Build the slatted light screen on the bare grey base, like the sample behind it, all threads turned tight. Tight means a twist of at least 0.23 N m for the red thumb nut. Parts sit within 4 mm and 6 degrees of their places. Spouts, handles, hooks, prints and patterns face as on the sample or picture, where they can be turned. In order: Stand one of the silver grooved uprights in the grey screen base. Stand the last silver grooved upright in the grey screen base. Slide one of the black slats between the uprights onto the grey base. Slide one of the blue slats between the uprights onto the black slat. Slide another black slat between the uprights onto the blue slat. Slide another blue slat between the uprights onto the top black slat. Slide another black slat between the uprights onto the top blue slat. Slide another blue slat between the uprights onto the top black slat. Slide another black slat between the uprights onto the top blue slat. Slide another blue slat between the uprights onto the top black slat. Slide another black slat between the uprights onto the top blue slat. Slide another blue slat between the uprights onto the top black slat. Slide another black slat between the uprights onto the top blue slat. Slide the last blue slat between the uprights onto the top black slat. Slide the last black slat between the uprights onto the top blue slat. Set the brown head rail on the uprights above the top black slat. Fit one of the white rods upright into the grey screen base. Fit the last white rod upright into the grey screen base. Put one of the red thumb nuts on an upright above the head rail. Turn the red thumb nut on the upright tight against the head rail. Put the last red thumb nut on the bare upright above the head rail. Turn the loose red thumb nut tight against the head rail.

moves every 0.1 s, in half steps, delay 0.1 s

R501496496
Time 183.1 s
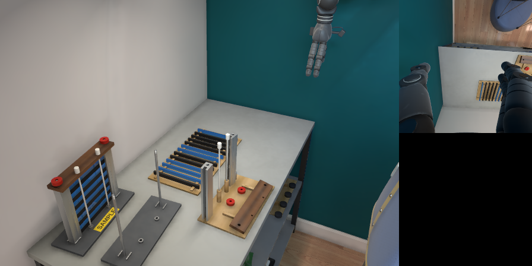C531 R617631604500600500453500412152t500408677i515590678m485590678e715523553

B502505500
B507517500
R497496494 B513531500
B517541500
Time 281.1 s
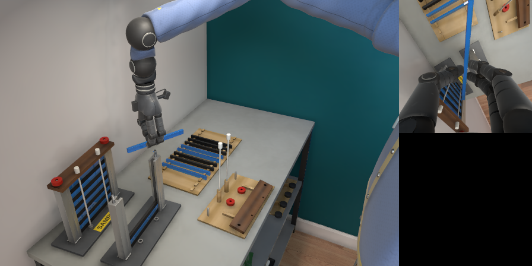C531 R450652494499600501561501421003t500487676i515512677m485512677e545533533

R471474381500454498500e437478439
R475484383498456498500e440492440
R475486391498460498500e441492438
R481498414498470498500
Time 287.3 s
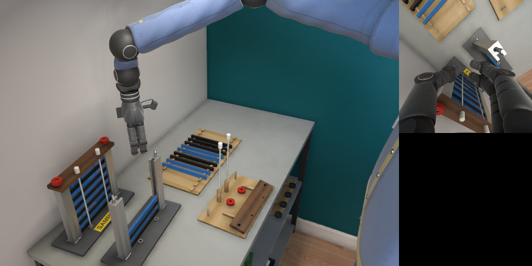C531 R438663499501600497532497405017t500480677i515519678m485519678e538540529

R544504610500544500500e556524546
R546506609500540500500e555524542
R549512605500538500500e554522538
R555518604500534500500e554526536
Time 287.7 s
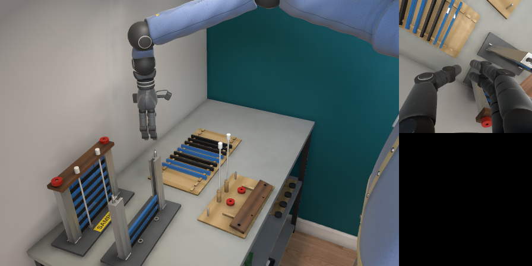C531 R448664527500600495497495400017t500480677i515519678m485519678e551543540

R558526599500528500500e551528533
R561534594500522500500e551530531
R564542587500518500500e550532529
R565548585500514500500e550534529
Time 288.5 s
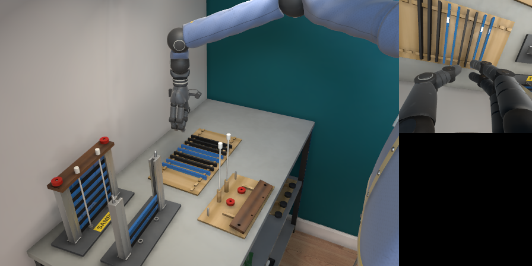C531 R474681568498600494466494406017t500480677i515519678m485519678e576554554

R569552580500510500500
R569552580500512502500
R569550580502512502500
R563552573502510500500
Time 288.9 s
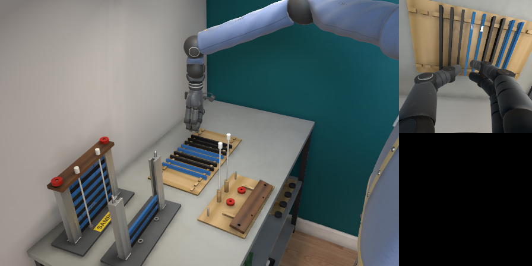C531 R487692584498600493460493409017t500480677i515519678m485519678e585562557

R550552558500506500500
R534552536500504500500
R518546517502504502500
R507532503
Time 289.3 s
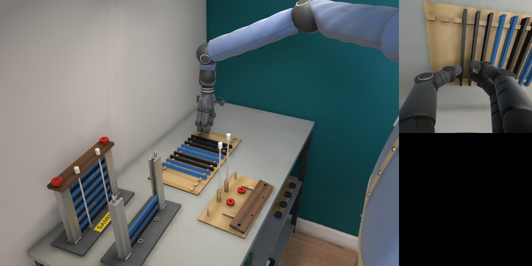C531 R499704599497600493454492412017t500480677i515519678m485519678e589569558

hold
hold
hold
hold
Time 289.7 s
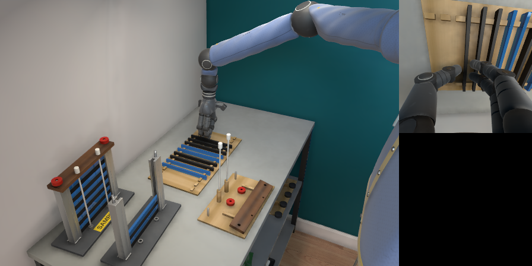C531 R501710600497600494453493412017t500480677i515519678m485519678e589572558

R500498498
R500500498t500502500i500498500m500498501
R499510496t500505498i500496498m500498499
R499518496t500502500i500498500m500498500
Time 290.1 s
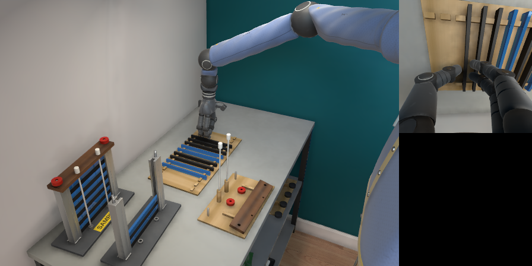C531 R500711600497600494453493412015t500481677i515518678m485518678e589572558

R502522498
R502518500
R502516498
R501512496
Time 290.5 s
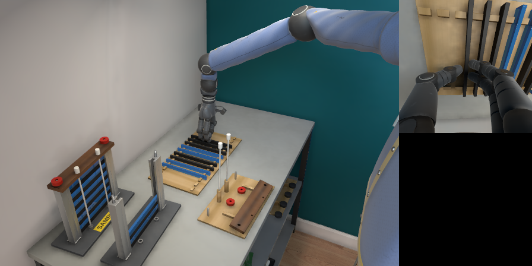C531 R500716600497600494453493412012t500482677i515517678m485517678e587575557

R501506496
R501502496
Ri500502500m500502501e482504493
hold
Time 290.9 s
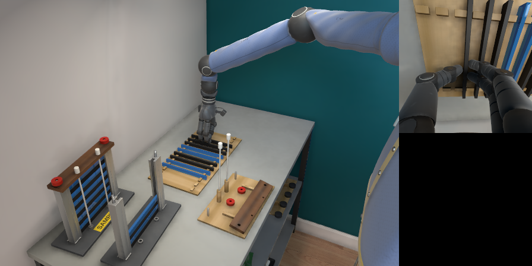C531 R500717601496600494453493412011t500482677i515515678m485515677e586577556

Ri500503501
Rt500504500i500502501m500498501
Rt500505500m500497501
Rt500505500m500501500
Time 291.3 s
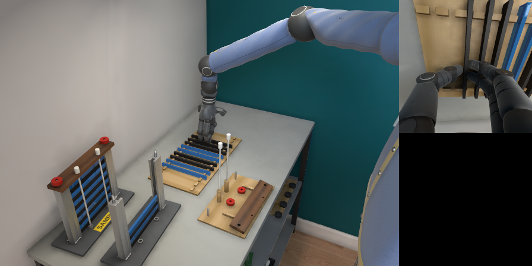C531 R500717601496600494453493412008t500484677i515515677m485515678e586576556

Rt500502500i500502501
Rt500506497i500496499m500494498
Rt500512494i500491496m500489496
Rt500516492i500488495m500485495
hold
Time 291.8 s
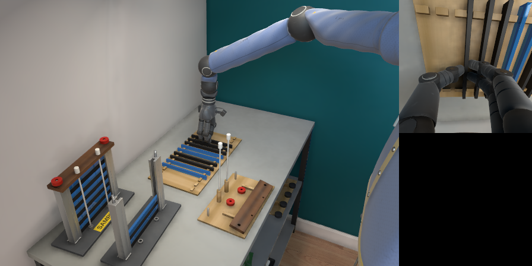C531 R500718601496600494453493412004t500487676i515514677m485513677e586576556

Rm500487495
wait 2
R501484496
R501466496
R498438492
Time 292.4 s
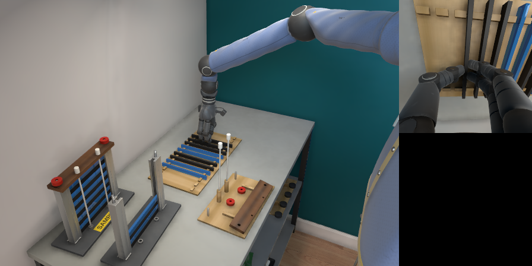C531 R500717600497600494453493412003t500487676i515513677m485513678e586575557

R494420481
R480418449
R465430415500500498500
R458440400502500498500e483470497
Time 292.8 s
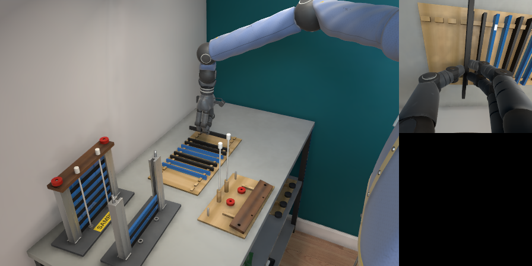C531 R498703596496600494453493412003t500487676i515513677m485513677e591567559

R456444397502498498500
R457444394
R458442396500496498500
R458444396500490498500
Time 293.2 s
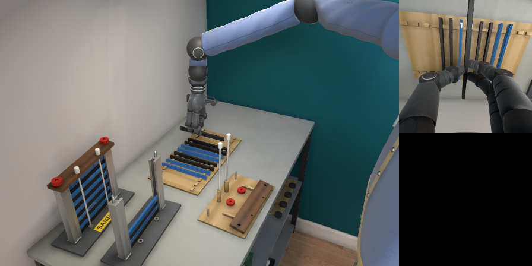C531 R488690572497600496453495412003t500487676i515513677m485513677e590561559

R453444395500484498500e453476487
R453444395500476498500e448468484
R454444397500470500500
R454444397500462500500
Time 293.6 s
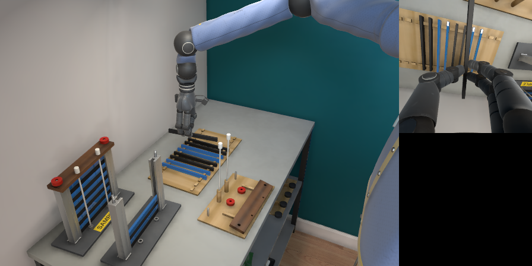C531 R479680553498600497464496407003t500487676i515513677m485513677e582554556

R456446397500458498500
R454446397500454498500e435468470
R454448397500452500500e434462466
R454446397500452500500
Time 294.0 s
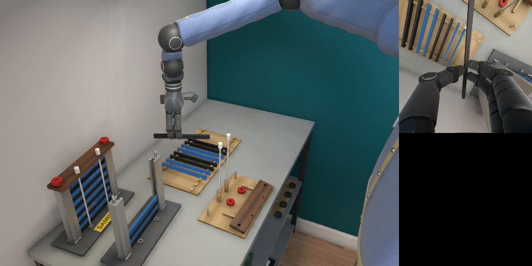C531 R468667528500600497498497400003t500487676i515513677m485513677e570548551

R454444397500452500500e428448455
R454446397500452500500e425436447
R454448397502452500500e426448445
R457454392502450500500e428466445
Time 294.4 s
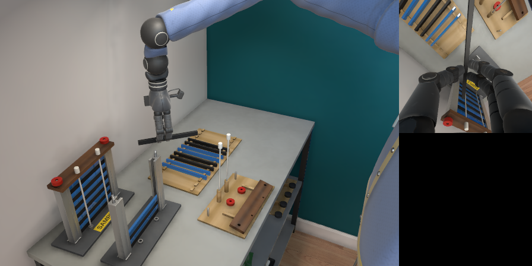C531 R458656507500600498533498406003t500487676i515513677m485513677e556535542

R458460390500450500500e432472444
R460464388500448500500e433468440
R461472385500446500500
R463476383500444500500
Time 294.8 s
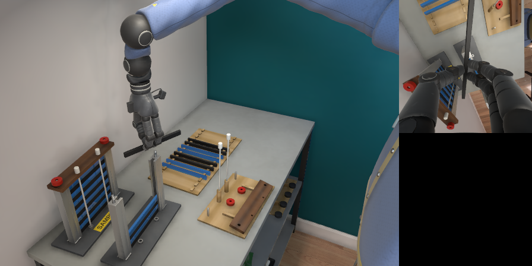C531 R449649483501600499566498425003t500487676i515513677m485513677e542527529

R467484384500446502500
R474498399500454502500
R480512420498464500500e454502452
R487528452498478500500
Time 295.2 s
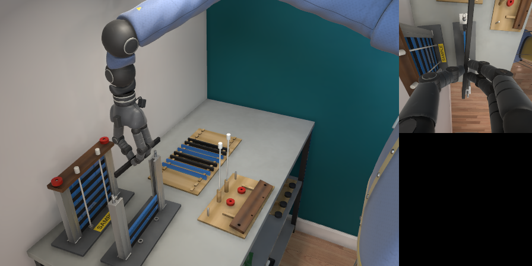C531 R442647461501600500589499454003t500487676i515513677m485513677e529523516

R494540479500490502500
R500546492
R501540496
R503524495
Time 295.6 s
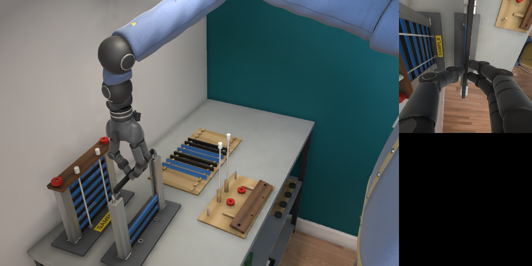C531 R440656457501600500592499461003t500487676i515513677m485513677e524527512

R501506496500500500500
hold
hold
hold
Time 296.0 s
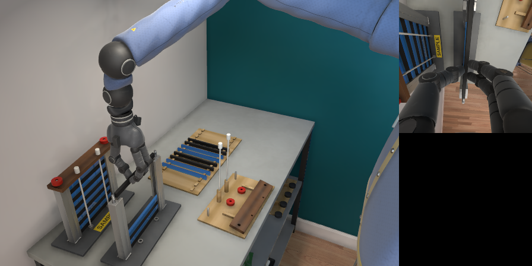C531 R440659456501600500592499461003t500487676i515513677m485513677e523529511

R500500500498498498500
R500502500
R500504498498498498500
R501506496
